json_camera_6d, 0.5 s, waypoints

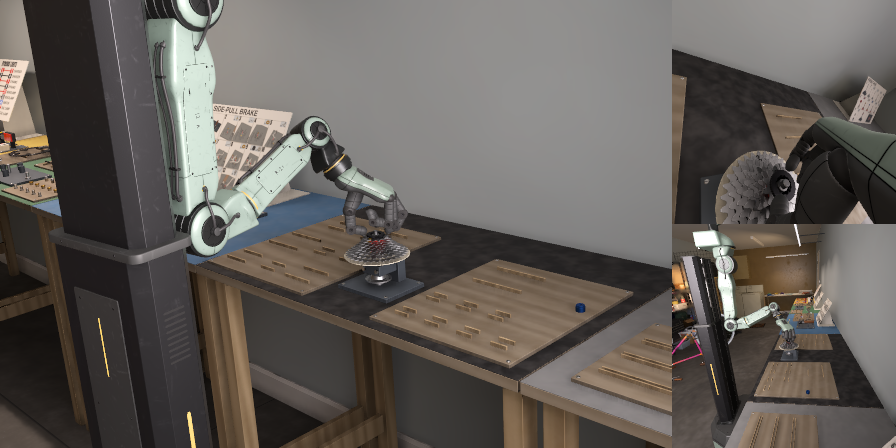R 86 26 1861, 7 96 28, 100 -6 -6, 21, tips 22 28 129, 22 84 130, 8 52 89, -13 48 80. Base. Camera 691, -8 -95 -29
{"arm": {"position": [0.086, 0.026, 1.861], "rotation": [0.040, -0.288, 0.957, 0.997, -0.057, -0.059], "gripper": 0.021, "thumb": [0.022, 0.028, 0.129], "index": [0.022, 0.084, 0.130], "middle": [0.008, 0.052, 0.089], "ring": [-0.013, 0.048, 0.080]}, "base": [0.000, 0.000, 0.000]}

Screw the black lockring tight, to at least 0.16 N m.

{"arm": {"position": [0.086, 0.026, 1.861], "rotation": [-0.524, -0.209, 0.826, 0.848, -0.215, 0.484], "gripper": 0.020, "thumb": [0.022, 0.028, 0.129], "index": [0.022, 0.084, 0.130], "middle": [0.008, 0.053, 0.089], "ring": [-0.013, 0.048, 0.080]}, "base": [0.000, 0.000, -0.001]}
